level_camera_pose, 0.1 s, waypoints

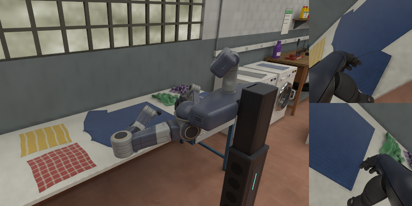R 205 711 1497, 0 100 0, -62 0 79, 80, tips 15 3 126, 21 95 127, 4 99 126, -12 97 122, -28 98 106. L -92 712 1131, 0 100 0, 62 0 -79, 83, tips 15 -1 125, 21 -97 126, 4 -100 125, -12 -97 122, -28 -97 106. Base. Camera 1611, 0 40 92, 100 0 0
R551678624500600500438500579080t500500500i500500500m500500500r500500500l500500500 L477678533500600500562500421083t500500500i500500500m500500500r500500500l500500500 B500500500

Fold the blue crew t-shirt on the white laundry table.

R550680626500600500438500579080t500498499i500499498m500495500r500496500l500497501 L476680533500600500562500421079i500503500m500505500r500503500l500502501
